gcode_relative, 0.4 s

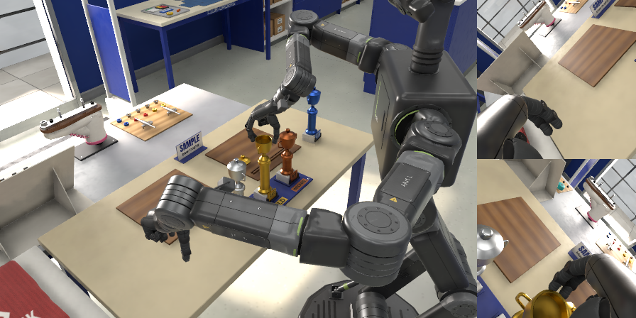R 389 -103 250, 0 0 -100, 98 -22 0, 53, tips 16 12 124, 25 80 126, 6 80 125, -10 42 56, -22 42 51. L 519 397 296, 0 1 -100, -70 72 0, 65, tips 15 -7 124, 24 -87 126, 6 -87 125, -10 -40 66, -21 -39 60. Base. Camera 259 957 926, 16 -80 -58, -99 -16 -6

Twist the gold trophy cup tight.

T1 G91 G1 X-0.2 Y-1.0 Z8.1 A-0.2 B0.0 C42.2 S65.9
T1 M100 (thumb) 0.3 -4.7 0.0
T1 M100 (index) -1.0 6.6 0.1
T1 M100 (middle) 0.0 6.2 0.0
T1 M100 (ring) 0.3 -2.2 8.0
T1 M100 (little) -0.4 -2.1 5.4
T2 G91 G1 X-0.4 Y0.0 Z0.2 A0.0 B0.0 C0.0 S65.0
